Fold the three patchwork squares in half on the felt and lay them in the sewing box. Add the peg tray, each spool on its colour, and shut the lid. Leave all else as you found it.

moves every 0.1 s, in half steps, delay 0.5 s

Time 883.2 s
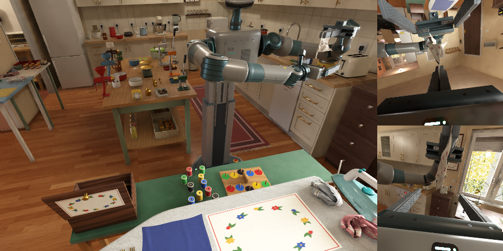C532 R663580500581500558558499419126e524566451 L645546489419500441559500419002e732591592

R528496458
R533496448
R533498448
R529498456e540492508
R522498467
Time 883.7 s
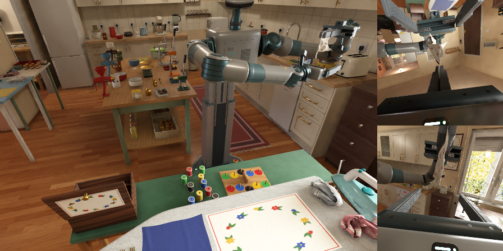C532 R664580499581500558558499419126e525566451 L645546489419500441559500419002e732591592

R512496481
hold
hold
hold
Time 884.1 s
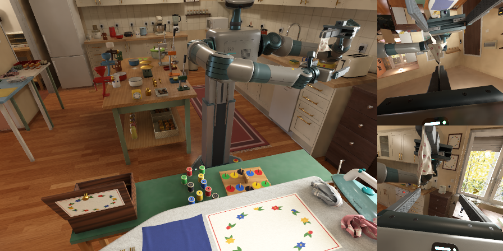C532 R669580491581500559559499419126e530565452 L645546489419500441559500419002e732591592

hold
hold
R492498514
R487498527
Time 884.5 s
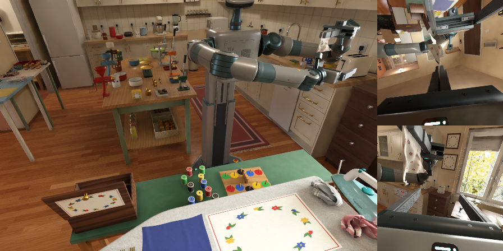C532 R672580487581500558558499419126e533564453 L645546489419500441559500419002e732591592

R477496546
R471494559
R469492563
R472490560500500500496
R479484549e487494499
